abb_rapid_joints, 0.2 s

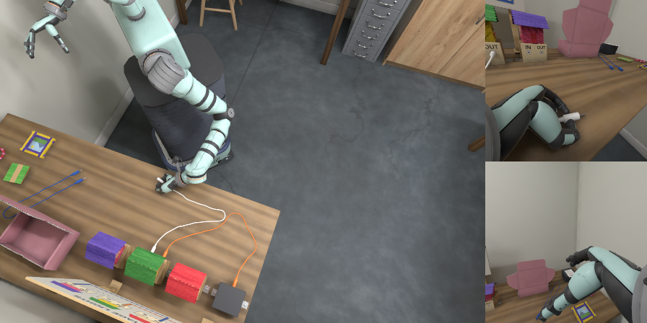R joints 131 58 -72 137 -143 78 -58, 354 68 442, 20 75 -63, 96 -4 26, 81, tips 13 -10 103, 18 89 104, 3 90 105. L joints -28 15 46 114 108 -81 28, 244 446 0, 32 -69 -64, -86 -50 10, 7, tips 15 -23 91, 16 -47 92, 5 -38 53. Torso joints 224. Base. Camera 134 970 1210, -18 -34 -92, -89 46 0
T_ROB_R: MoveAbsJ [130.9,57.8,-71.5,136.8,-142.6,78.1,-58.4], vmax, fine, tool0;
T_ROB_R: g_MoveTo 80.6;
T_ROB_R: Set_thumb [12.6,-10.3,103.3];
T_ROB_R: Set_index [17.8,89.0,104.3];
T_ROB_R: Set_middle [3.4,89.6,105.3];
T_ROB_L: MoveAbsJ [-27.6,15.3,45.9,114.1,107.6,-81.2,27.7], vmax, fine, tool0;
T_ROB_L: g_MoveTo 6.6;
T_ROB_L: Set_thumb [14.7,-23.0,90.8];
T_ROB_L: Set_index [15.8,-46.8,92.5];
T_ROB_L: Set_middle [5.5,-37.5,53.0];
Set_torso [223.9];
Set_base [0.0,0.0,0.0];

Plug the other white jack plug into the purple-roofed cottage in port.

T_ROB_R: MoveAbsJ [130.9,57.7,-71.5,136.6,-142.5,78.1,-58.4], vmax, fine, tool0;
T_ROB_L: MoveAbsJ [-27.5,15.2,45.8,113.8,107.6,-81.3,27.7], vmax, fine, tool0;
T_ROB_L: g_MoveTo 19.9;
T_ROB_L: Set_thumb [13.7,-14.0,90.8];
T_ROB_L: Set_index [13.8,-62.8,91.4];
T_ROB_L: Set_middle [5.5,-36.5,58.0];
